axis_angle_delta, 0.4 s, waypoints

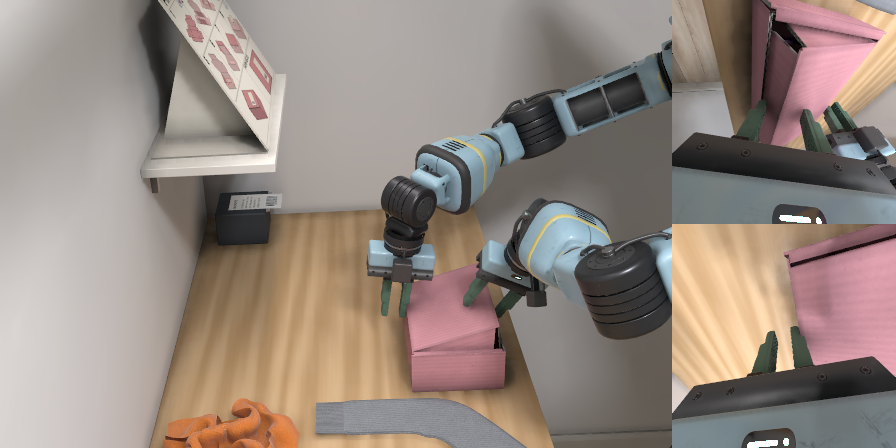R 582 -134 850, 14 0 -99, -99 0 -14, 20. L 432 -76 887, 41 -34 -85, 90 1 43, 48. Base. Camera 656 1286 1716, 1 -90 -44, -100 1 -5

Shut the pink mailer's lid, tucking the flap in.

right position: 0.3 -0.7 0.2; rotation: 0.25 0.96 0.13 0.1; gripper: 2.0
left position: -0.3 0.2 -1.0; rotation: 0.01 1.00 -0.02 17.1; gripper: 4.9
base: 0.0 0.0 0.0
